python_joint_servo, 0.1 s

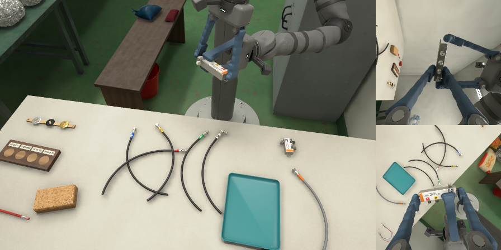R joints 91 2 -70 61 120 -142 -32, 654 -22 291, 20 -18 -96, -65 -76 1, 106. L joints 40 28 -59 104 -49 -22 14, 639 -43 280, 73 -63 26, -20 17 97, 16. Camera 1228 13 753, -61 -13 -78, -16 99 -4
right.servo_j([1.586, 0.043, -1.215, 1.068, 2.091, -2.483, -0.556])
right.gripper.move(0.106)
left.servo_j([0.703, 0.484, -1.021, 1.819, -0.849, -0.376, 0.240])
left.gripper.move(0.016)

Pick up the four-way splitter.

right.servo_j([1.587, 0.043, -1.216, 1.067, 2.093, -2.484, -0.555])
right.gripper.move(0.124)
left.servo_j([0.703, 0.483, -1.019, 1.819, -0.851, -0.376, 0.241])
left.gripper.move(0.000)
